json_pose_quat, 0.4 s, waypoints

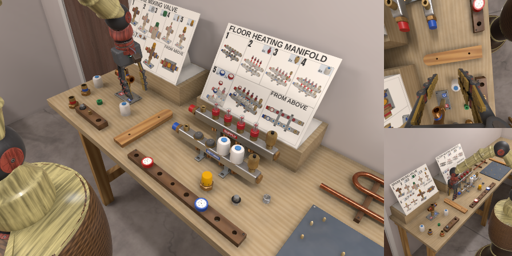R 578 -6 161, 7 -6 -100, -87 48 -9, 57. Base. Camera -201 -558 760, 70 29 -65, 38 -92 0
{"arm": {"position": [0.578, -0.006, 0.161], "rotation": [0.015, -0.506, 0.861, -0.043], "gripper": 0.057}, "base": [0.000, 0.000, 0.000]}

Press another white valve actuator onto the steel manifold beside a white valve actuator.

{"arm": {"position": [0.603, 0.081, 0.110], "rotation": [0.005, -0.552, 0.834, -0.010]}}
